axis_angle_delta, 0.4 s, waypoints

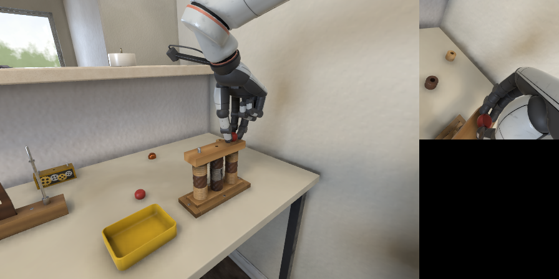R 546 -109 177, -1 1 -100, 25 -97 -1, 20, tips 22 45 176, 34 88 178, 9 86 177, -14 58 84, -30 57 75. Base. Camera 186 276 360, 72 -60 -36, -65 -76 -1

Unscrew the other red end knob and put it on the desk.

position: 0.0 -0.1 0.3; rotation: 0.00 -0.03 1.00 37.5; gripper: 0.5; thumb: 0.1 1.5 -0.5; index: -0.1 -0.9 -0.3; middle: 0.0 -0.6 -0.2; ring: 0.0 0.1 -0.3; little: 0.0 0.1 -0.2
base: 0.0 0.0 0.0
